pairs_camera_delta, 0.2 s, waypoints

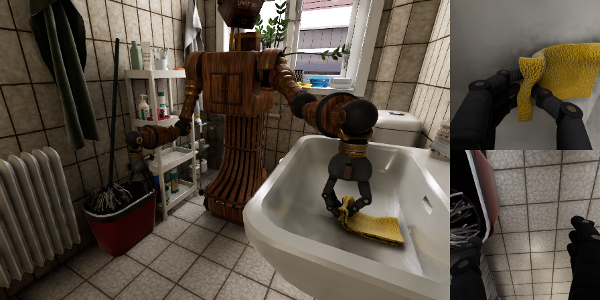R -412 170 1074, -1 94 34, 88 17 -45, 126, tips 0 -75 145, 23 74 147, 0 74 147, -23 74 147. L 302 148 562, 1 96 28, 82 15 -55, 11, tips 0 15 145, 23 -11 146, 0 -14 147, -23 -11 147. Camera 1011, 1 -94 -34

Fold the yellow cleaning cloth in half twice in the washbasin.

R: position x=+0 y=-1 z=-1 | L: position x=+21 y=-6 z=-13 grip=-11 thumb thumb_x=+0 thumb_y=-2 thumb_z=-1 index index_x=+0 index_y=+0 index_z=+0 middle middle_x=+0 middle_y=+4 middle_z=-1 ring ring_x=+0 ring_y=+0 ring_z=+0
